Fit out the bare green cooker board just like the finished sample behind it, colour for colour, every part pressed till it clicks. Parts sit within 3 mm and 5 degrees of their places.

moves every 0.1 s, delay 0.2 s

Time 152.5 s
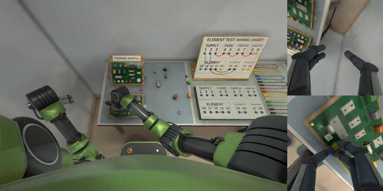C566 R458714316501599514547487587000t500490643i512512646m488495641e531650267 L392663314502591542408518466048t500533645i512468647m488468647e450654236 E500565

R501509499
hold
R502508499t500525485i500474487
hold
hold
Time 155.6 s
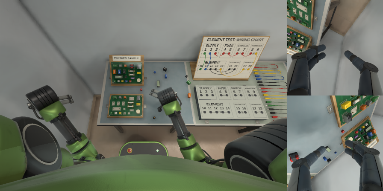C566 R521693341463577552414450512049t500467645i512533646m488532647e558654235 L392663314502591542408518466048t500533645i512468647m488468647e449654236 E500565

R567513517494455464500
R566516516490456464500
R565520514486456464500
R563523512483457466500
R555524510482462470500
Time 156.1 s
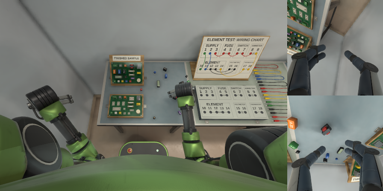C566 R551698349480595526415496447049t500467645i512533646m488532647e554654240 L392663314502591542408518466048t500533645i512468647m488468647e449654236 E500565

R545524507483468476500
R531520504487477483500
R520514502492485489500
R510507501496493494500
hold
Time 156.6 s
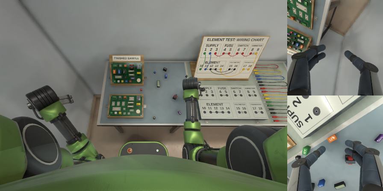C566 R575709353515599498458505409049t500467645i512533646m488532647e553655251 L392663314502591542408518466048t500533645i512468647m488468647e449654236 E500565

R501500500
hold
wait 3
R500507499t500508500i500492500m500492500
R500515500500499501500t500511500i500488500m500488500
R501518500t500511500i500488500m500488500
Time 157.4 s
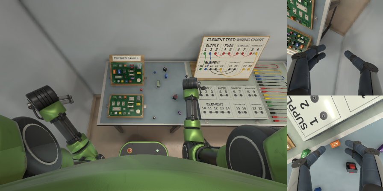C566 R577711353521598496464504407049t500467645i512533646m488532647e553655253 L392663314502591542408518466048t500533645i512468647m488468647e449654236 E500565

R501516500t500511500i500488500m500488500
R500510499t500502500i500499500m500498500
R500505499t500508498i500494499m500493498
Rt500513494i500489496m500490496
Rt500518493i500485495m500487495
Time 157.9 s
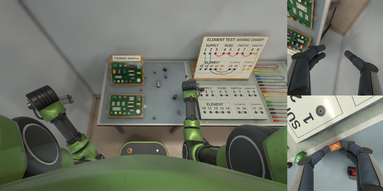C566 R577717354520598496465503406023t500480645i512520647m488518647e553654254 L392663314502591542408518466048t500533645i512468647m488468647e449654236 E500565

R500500499t500515494
Rt500514495i500482494m500494498
Ri500480493
R500499499
R500493499m500499500
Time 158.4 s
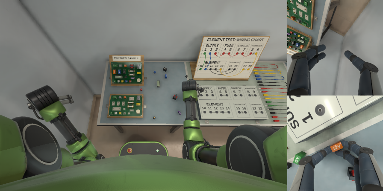C566 R577717354520598496465503406012t500484643i512522647m488506642e553654254 L392663314502591542408518466048t500533645i512468647m488468647e450654236 E500565

R499486499500501500500
R493475500502506503500
R484467500505512508500
R468463500508523515500
R453465499509533522500
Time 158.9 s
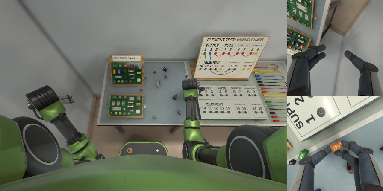C566 R576712353518598496461504408011t500485643i512522647m488505642e553655253 L392663314502591542408518466048t500533645i512468647m488468647e449654236 E500565

R440470498509540526500
R433477497507544529500
R429484496504545529500
R428489495502546529500
R427492494499546528500
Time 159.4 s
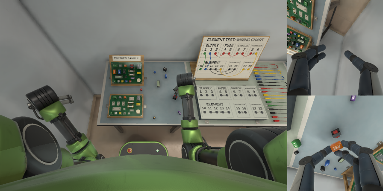C566 R551698353483598510419491443011t500485643i512522647m488504642e553655252 L392663314502591542408518466048t500533645i512468647m488468647e450654236 E500565

R427495493496545527500
R426498492492544526500
R426502490489544524500t500512496i500479492
R426504489487543522500
R426505487484542519500
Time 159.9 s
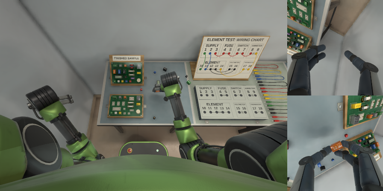C566 R517695350457586529412453509011t500485643i512522647m488504642e551654254 L392663314502591542408518466048t500533645i512468647m488468647e450654236 E500565

R426506486481542517500
R426507485478542515500
R426509483475542511500
R427511482472542508500
R427513481469542505500
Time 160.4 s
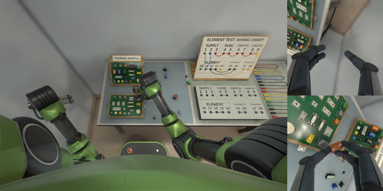C566 R484698344458583536454446571012t500484644i512522647m488504642e545653262 L392663314502591542408518466048t500533645i512468647m488468647e450654236 E500565

R430514481468542502500i500478492m500499500
R439515482470537499500
R450516485474531497500
R466514490481523498500
R479510494488516499500
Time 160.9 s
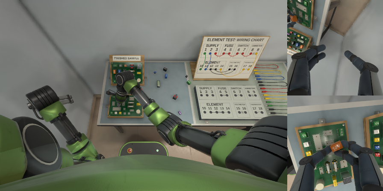C566 R454705336474595517512485598011t500484644i512522647m488504642e528646277 L392663314502591542408518466048t500533645i512468647m488468647e450654236 E500565

R490506496494508500500
hold
hold
hold
hold
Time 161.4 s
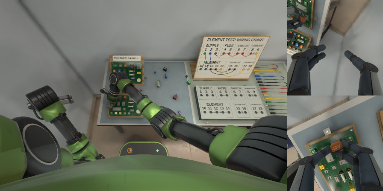C566 R446709333479597507530499596011t500484644i512522647m488504642e521641283 L392663314502591542408518466048t500533645i512468647m488468647e450654236 E500565

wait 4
R499501498500502500500
R498503498501504500500t500512496i500477491m500499500
R499504498
R500503499
R501503499
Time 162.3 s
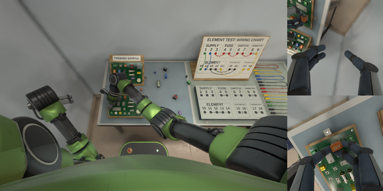C566 R445710333479597508532499595011t500484644i512522647m488503642e521641283 L392663314502591542408518466048t500533645i512468647m488468647e450654236 E500565

R501504499
hold
hold
hold
hold
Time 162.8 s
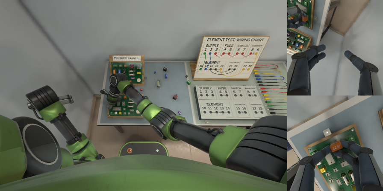C566 R445711333479597509533498594011t500484644i512521646m488503642e521642283 L392663314502591542408518466048t500533645i512468647m488468647e450654236 E500565

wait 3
R501498499
R501495499499500500500
R501495500495501498500
R501496500491502497500
R501499500492502497500
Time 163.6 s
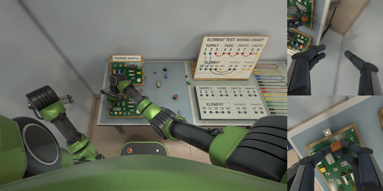C566 R445710333479597508533499594011t500484644i512521646m488503642e521642282 L392663314502591542408518466048t500533645i512468647m488468647e450654236 E500565

R501501500
R501503499
R501504499
R501504498
hold
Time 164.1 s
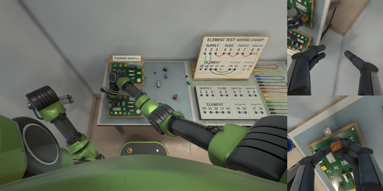C566 R445710333482598500535506594011t500484644i512522646m488503642e518639286 L392663314502591542408518466048t500533645i512468647m488468647e450654236 E500565

hold
hold
hold
hold
hold
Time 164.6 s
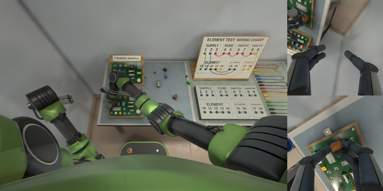C566 R445711333482598501535506594011t500484644i512521646m488503642e518638287 L392663314502591542408518466048t500533645i512468647m488468647e450654236 E500565

R501503498t500521491i500471487m500493497
R501505498t500524488i500468485m500491495
R502508498t500525488i500467485m500491495
R502509498i500466484
R502511498
R502512498m500494497
R502513498
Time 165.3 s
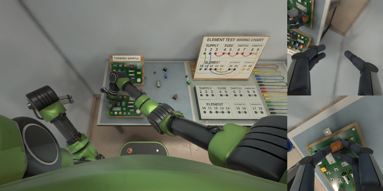C566 R445712334482598501535506594008t500485644i512521646m488500640e517638287 L392663314502591542408518466048t500533645i512468647m488468647e450654236 E500565

R502512499t500528485i500472490m500494497
R501512499
hold
R501512499
hold
